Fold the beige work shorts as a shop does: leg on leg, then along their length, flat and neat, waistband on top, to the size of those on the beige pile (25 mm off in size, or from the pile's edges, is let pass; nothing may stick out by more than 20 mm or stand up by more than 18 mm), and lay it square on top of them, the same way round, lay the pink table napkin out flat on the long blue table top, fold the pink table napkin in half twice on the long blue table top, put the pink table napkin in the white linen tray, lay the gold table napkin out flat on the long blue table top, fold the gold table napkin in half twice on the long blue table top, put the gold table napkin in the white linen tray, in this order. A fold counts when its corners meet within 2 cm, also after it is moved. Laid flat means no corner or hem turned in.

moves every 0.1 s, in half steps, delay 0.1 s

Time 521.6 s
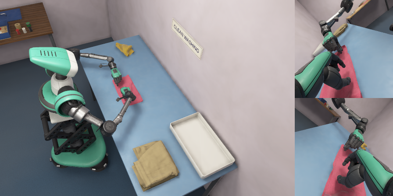C551 R454870561487595528460469587020t515522624i515571625m506543575r490541565l478539559e438829453 L437870594513595472460530586020t515477625i515429626m507456574r490460566l479461560e342829645

R498512498 L498510500
L500504500
hold
R500500500
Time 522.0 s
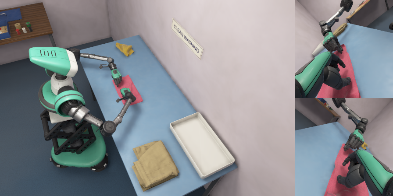C551 R454873561487595528460469587020t515522624i515571625m506543575r490541565l478539559e438830453 L437872594513595472460530586020t515477625i515429626m507456574r490460566l479461560e342829645

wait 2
L498500500
R500500500 L498502500
hold
R500502500 L500502500
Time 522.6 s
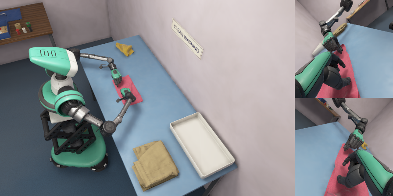C551 R454873561487595528460469587020t515522624i515571625m506543575r490541565l478539559e438830453 L437873594513595472460530586020t515477625i515429626m507456574r490460566l479461560e342829645

hold
L500502500
R498502500 L500502500
L500502500
